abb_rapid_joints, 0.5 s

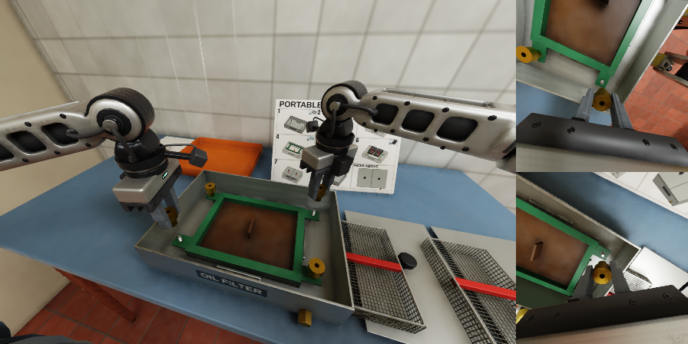R joints 100 13 -92 80 -81 92 -159, 469 -10 124, 0 0 -100, 73 -69 0, 29. L joints 93 79 -78 137 -78 100 164, 289 280 124, 0 0 -100, -96 -27 0, 29. Torso joints 417. Base. Head 19 36. Camera 123 29 406, 77 26 -58, 32 -95 0
T_ROB_R: MoveAbsJ [99.8,12.8,-91.9,80.3,-80.7,91.8,-159.1], vmax, fine, tool0;
T_ROB_R: g_MoveTo 28.9;
T_ROB_L: MoveAbsJ [93.1,79.1,-77.7,136.6,-78.3,100.1,164.0], vmax, fine, tool0;
T_ROB_L: g_MoveTo 29.1;
Set_torso [417.0];
Set_base [0.0,0.0,0.0];
Set_head [18.9,35.6];

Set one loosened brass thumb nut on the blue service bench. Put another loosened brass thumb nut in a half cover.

T_ROB_R: MoveAbsJ [101.1,27.8,-97.1,81.0,-80.0,89.6,-120.1], vmax, fine, tool0;
T_ROB_R: g_MoveTo 0.2;
T_ROB_L: MoveAbsJ [89.8,96.1,-78.2,131.0,-82.4,98.4,101.3], vmax, fine, tool0;
T_ROB_L: g_MoveTo 0.3;
Set_torso [415.1];
